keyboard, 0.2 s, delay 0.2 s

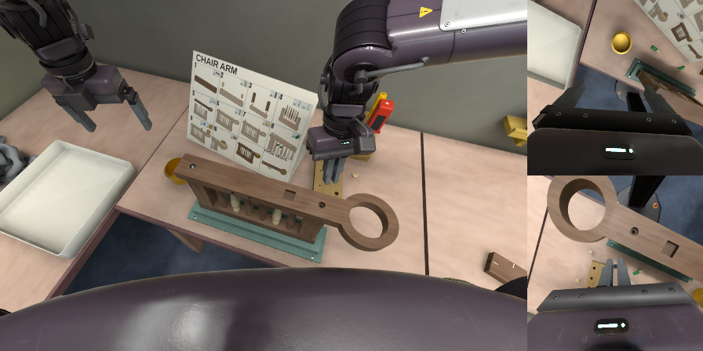R 147 418 246, 6 96 -28, -98 0 -19, 8. L -310 350 338, 0 100 0, 100 0 4, 110. Base. Camera 685, 0 86 51, 100 0 0

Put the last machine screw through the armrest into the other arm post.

R> a10 r9 s26 q6 x3
